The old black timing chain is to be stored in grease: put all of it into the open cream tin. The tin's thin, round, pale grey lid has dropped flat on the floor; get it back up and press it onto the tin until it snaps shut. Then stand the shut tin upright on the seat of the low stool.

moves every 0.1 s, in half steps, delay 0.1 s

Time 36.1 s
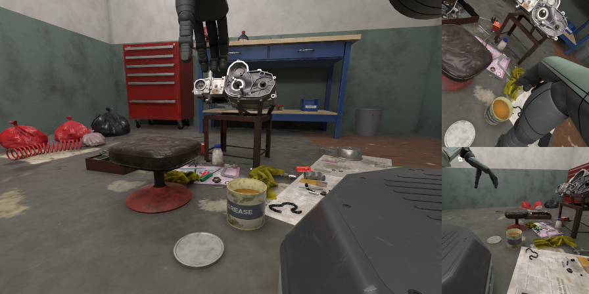C513 R491485364500600500521500598115t519487648i527625649m505626650r484626645e561468311

hold
Rm500498500
Ri497500500m500477498r500488501
Ri495500500m501448482r500451492
Ri493500499m502435455r502430465
Rm502452449r503439438
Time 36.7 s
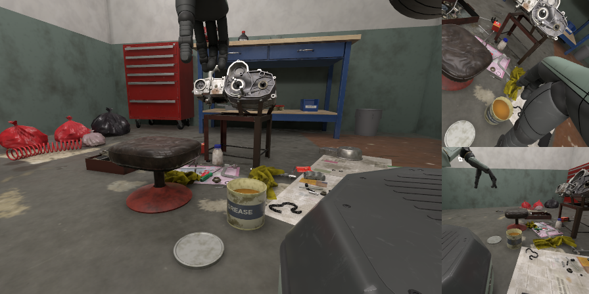C513 R491485364500600500521500598092t519487648i522624649m506574631r483577636e561468311

Rm502479463r504471444
Rm501495485
Rm501498492
Ri500501500m500500494
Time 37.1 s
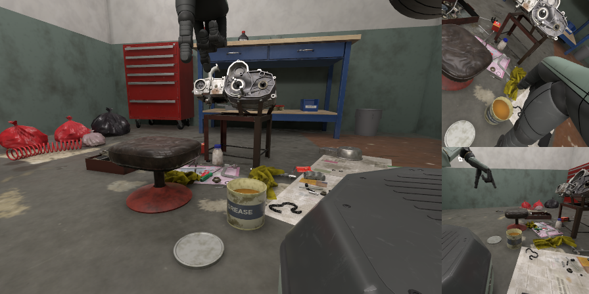C513 R491485364500600500521500598081t520487647i520621650m508552594r487548581e561468311

R504502503502498500500t500503501i500497500m500500496r500500499
R508506510502494500500t500507501i500494500
R515510517504488501500t500510501i500491500
R520514524508484501500t500511500i500490500
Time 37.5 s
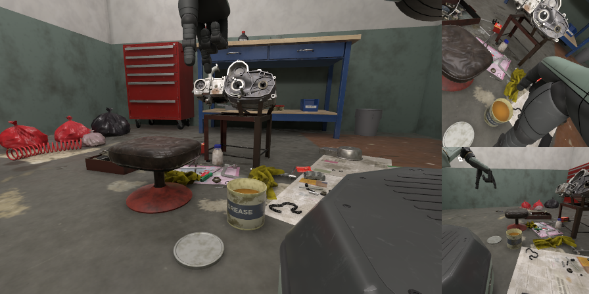C513 R492486367500600502517498599070t520494649i520614650m508552590r487548580e564469311

R527518531512480502500t500510500i500490500
R533522539513474505500t500511500i500489498
R539528544513470505500t500510500i500489492
R542530547516470503500t500510496i501489487
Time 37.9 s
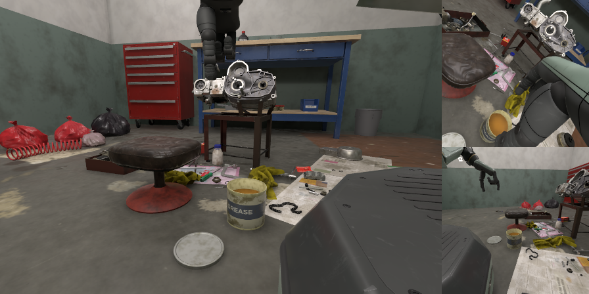C513 R499491375497599510498490599050t520507649i520599647m508552590r487548580e578472308

R542530547516468503500t500511488i501491483
R544530547515468505500t501510484i502491488
R545530545515468505500t502508484i502491494
R545530543517468505500t502508490i502490498
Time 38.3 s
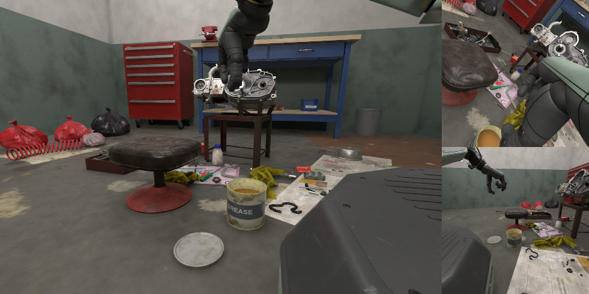C513 R508498386491598519474479594030t521520633i522587631m508552590r487548580e594474301

R547532541517468505500t501509496i501495500
R548534539516468503500t500510499i500495500
R546532535516472503500i500497500
R543528530513476505500t500503500
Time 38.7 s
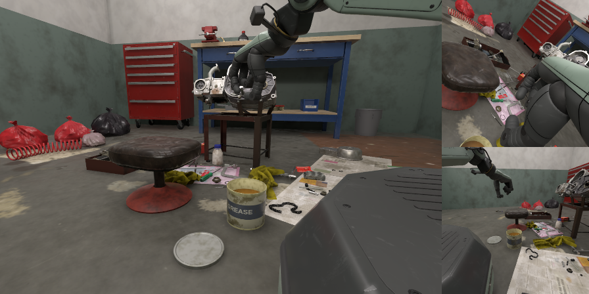C513 R518505395483595527453468582016t522531629i523579631m508552590r487548580e601473292

R543528530509480504500
R554538537502496500500t500501500
R569548545494512497500t500499500i500499500
R575552545489518494500t501503498i501495498m500500498r500500498
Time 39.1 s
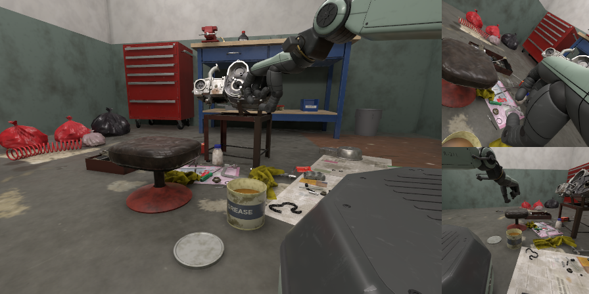C513 R530513403481594528450466580014t522532629i523578630m508552590r487548580e600473289

R578554541489520492500t500502499i500499500m500500499r499500500
R580556537489520492500t500503499i500498499r500500499
R581556533489520492500t500501501i500503501m500500501r500500501
R580554529489518494500i500502501
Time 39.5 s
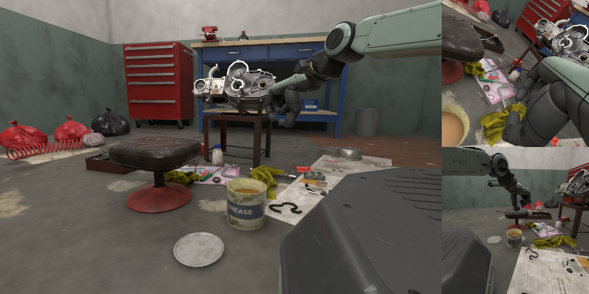C513 R548525411489597521461476589010t522535628i524576630m508552589r487548579e597473292

R576552526489518494500
R565544522491516492500
R553536520493512493500
R540528514495510495500
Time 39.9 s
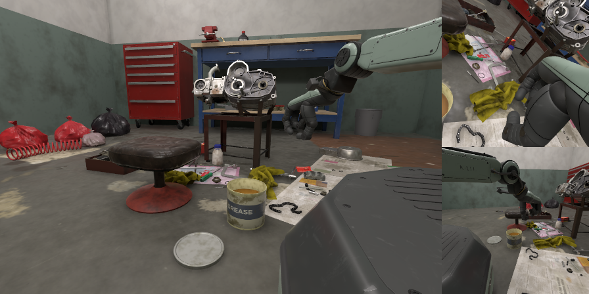C513 R563535416494599515470484594011t522535629i524578631m508552589r487548580e595474296

R527518509494508497500
R513508505
hold
R502502500
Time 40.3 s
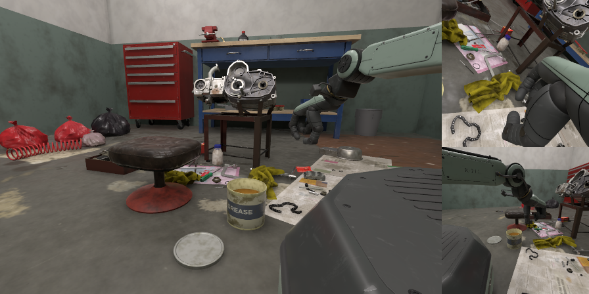C513 R567538417496599513473486595011t522535629i524578631m508552589r487548580e594474298

R500500500
R500500500
R500508500e500508498
R500522500e500522498
R500536500e500536500
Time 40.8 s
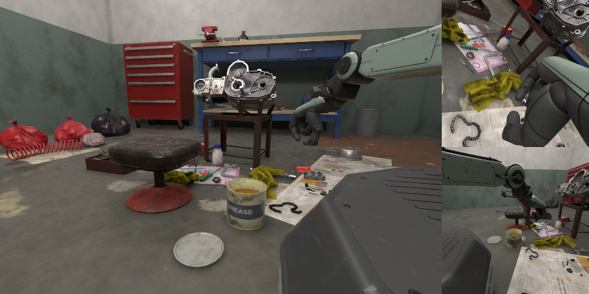C513 R567540417496599513473486595011t522535629i524578631m508552589r487548580e594476298

R500548500e500542500
R500552500e500542500
R500546500e500540500
R500538500e500540498
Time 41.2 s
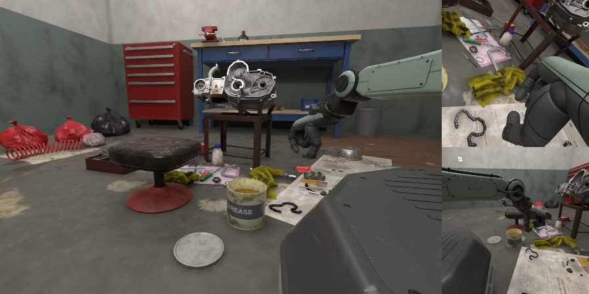C513 R567551417496599513473486595011t522535629i524578631m508552589r487548580e594485298

R500538500e500540498
R500540500e500540500
R500536500e500540498
R500522500e500538498
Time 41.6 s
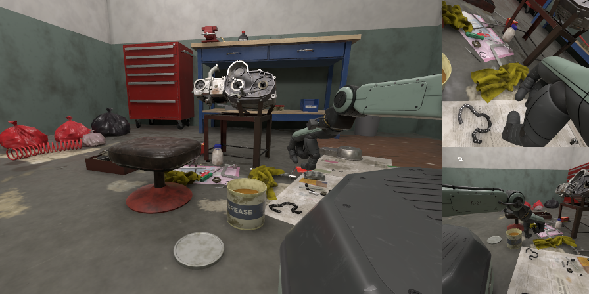C513 R567560417496599513473486595011t522535629i524578631m508552589r487548580e594494298

R500508500
hold
hold
hold
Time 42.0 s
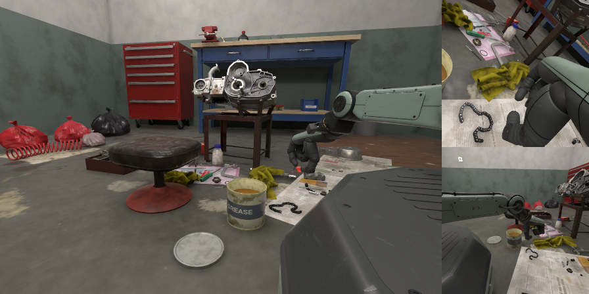C513 R567561417496599513473486595011t522535629i524578631m508552589r487548580e594496298

hold
R497510506t500501500i500499500
R496520511498502500500
R492532519496506499500
R491542525492508499500
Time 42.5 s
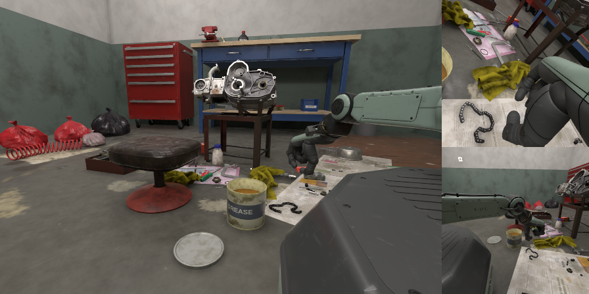C513 R566564419496599512474487596010t523536629i524577631m508552589r487548580e594497302

R488558530488510498500
R487568536489512496500
R490572533489512496500
R491572527488512498500
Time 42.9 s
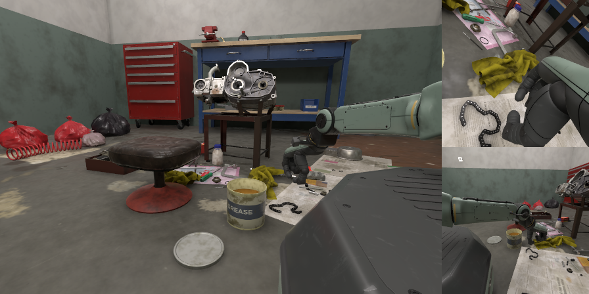C513 R564577426499600504482496598010t523536629i524577631m508552589r487548580e591495316

R492566519492510499500
R496554511
R499540504
R500526502
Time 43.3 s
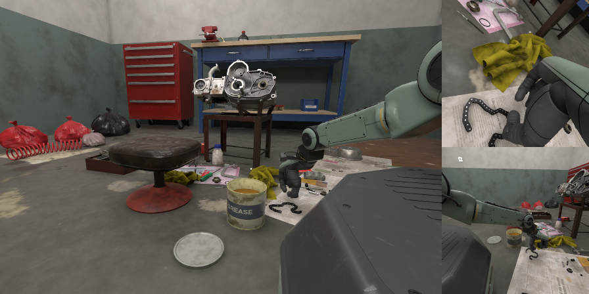C513 R562591429500600498487502599010t523536629i524577631m508552589r487548580e588493327

R500514500500500500500
hold
hold
hold
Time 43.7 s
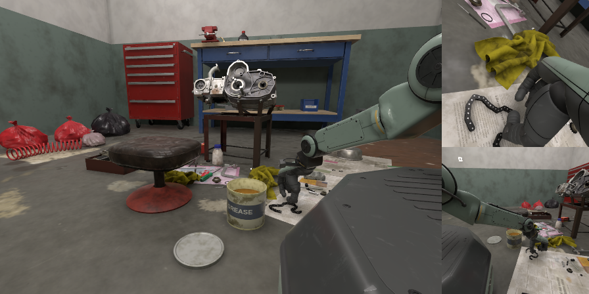C513 R562594429500600498487502599010t523536629i524577631m508552589r487548580e588493328

R500504500
R500510500
R500512500
R500512500
R500510500
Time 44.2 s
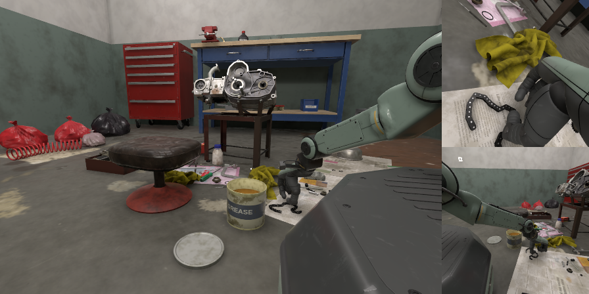C513 R562596429500600498487502599010t523536629i524577631m508552589r487548580e587492330

R500508500
R500508500
R500508500
R500508500
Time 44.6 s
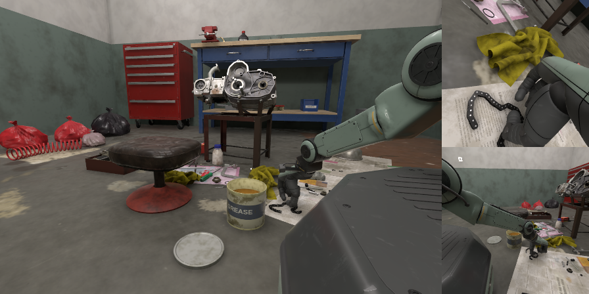C513 R562598429500600498487502599010t523536629i524577631m508552589r487548580e587492332

R500508500
R500506500
R500508500
R500512498
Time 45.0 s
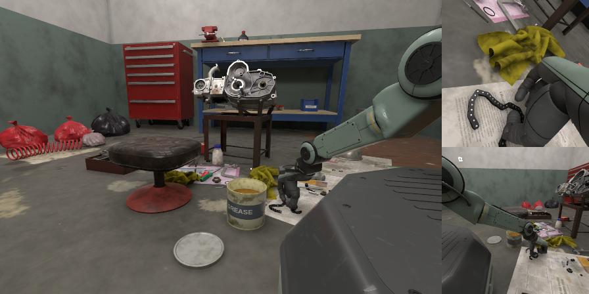C513 R562599429500600499487501599009t522536629i524576630m508552589r487548580e586491333

R500500498
Rt500499500
Ri499502501
hold
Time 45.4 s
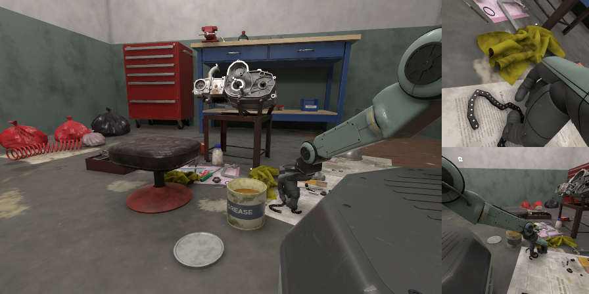C513 R562599429500600498487502599010t522536629i524576630m508552589r487548580e587491333

hold
hold
Rt500502500i500498501
R500500498t500505500i500496500
